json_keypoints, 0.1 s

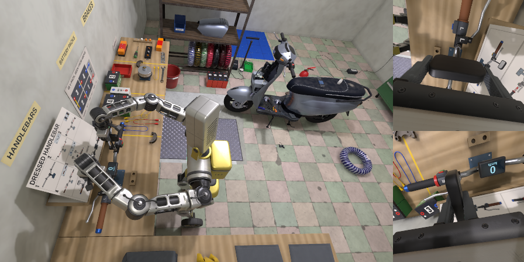R 553 -126 338, 0 0 -100, 2 100 0, 17. L 555 121 339, 1 0 -100, 100 -3 1, 99. Base. Camera 192 470 1353, -12 -54 -83, -99 3 12
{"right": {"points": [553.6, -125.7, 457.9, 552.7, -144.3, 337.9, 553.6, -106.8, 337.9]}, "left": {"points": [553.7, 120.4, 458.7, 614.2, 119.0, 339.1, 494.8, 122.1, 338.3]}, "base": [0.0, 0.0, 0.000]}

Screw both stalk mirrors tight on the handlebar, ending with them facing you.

{"right": {"points": [553.6, -125.9, 457.9, 549.3, -134.8, 337.9, 557.2, -116.4, 337.9]}, "left": {"points": [553.6, 119.1, 458.7, 604.1, 98.0, 338.7, 503.6, 141.6, 338.7]}}
